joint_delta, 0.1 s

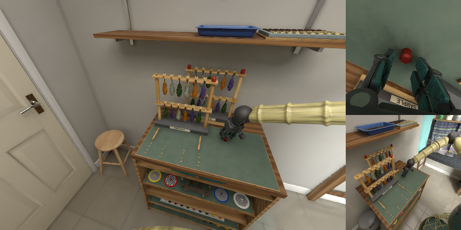R joints 116 41 48 109 84 48 -128, 783 -179 50, 33 9 -94, -28 96 0, 42. Torso joints 645. Camera 136 17 647, 78 17 -60, 21 -98 0

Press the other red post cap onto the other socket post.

R492496497494492492505500
